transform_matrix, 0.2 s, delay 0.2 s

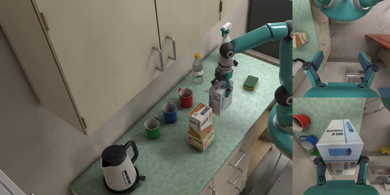R 262 -446 276, 17 -1 -99, 0 100 -1, 68. L 303 -21 457, 0 0 -100, 0 100 0, 96. Camera 1307 178 1488, -47 -53 -71, -65 75 -12
right matrix: -0.986 0.004 0.166 0.262 0.002 1.000 -0.013 -0.446 -0.166 -0.012 -0.986 0.276; gripper: 0.068
left matrix: -1.000 0.000 -0.001 0.303 0.000 1.000 0.001 -0.021 0.001 0.001 -1.000 0.457; gripper: 0.096

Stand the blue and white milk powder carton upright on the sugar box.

right matrix: -0.985 -0.005 0.174 0.290 -0.006 1.000 -0.003 -0.383 -0.174 -0.004 -0.985 0.343; gripper: 0.059
left matrix: -1.000 0.000 0.000 0.303 0.000 1.000 0.000 -0.021 0.000 0.000 -1.000 0.457
